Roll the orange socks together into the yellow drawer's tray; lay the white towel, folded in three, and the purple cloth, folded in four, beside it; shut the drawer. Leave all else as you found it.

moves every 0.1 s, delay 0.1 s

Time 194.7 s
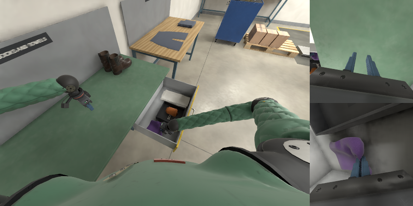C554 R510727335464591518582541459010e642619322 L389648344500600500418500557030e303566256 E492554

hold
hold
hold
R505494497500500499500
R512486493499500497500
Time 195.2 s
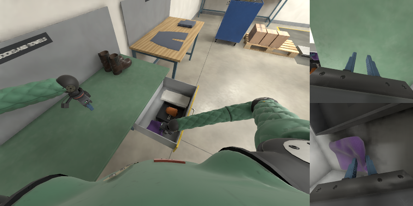C554 R511727335464591518582540459026e642619322 L389648344500600500418500557030e303566256 E492554

R515473492498500495500
R511461494496500493500
R508454497495502492500e500473519
R508450500494504492500e501471518
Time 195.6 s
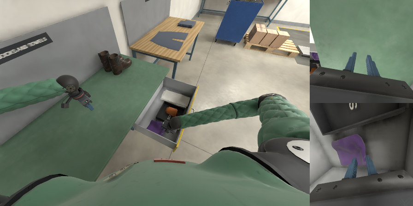C554 R515715332471595515585532457026e646612323 L389648344500600500418500557030e302566256 E492554

R513450502493509495500
R521449504492516500500
R529452506492523504500
R535452508492528507500
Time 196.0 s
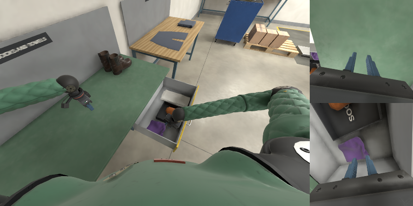C555 R522695333477597509577524441026e652600324 L389648344500600500418500557030e303566255 E492554

R540458509491531509500
R545467509491533510500
R551479509491533510500
R558490508491533510500
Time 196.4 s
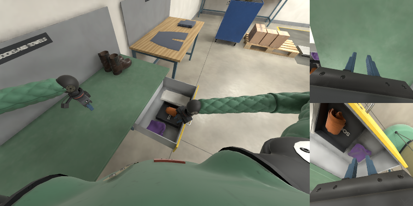C554 R539679337469595509540522411026e669586307 L389648344500600500418500557030e302566256 E492554

R561499507492532509500
R563503506492532509500
R563504506492531510500
R562505507492530509500
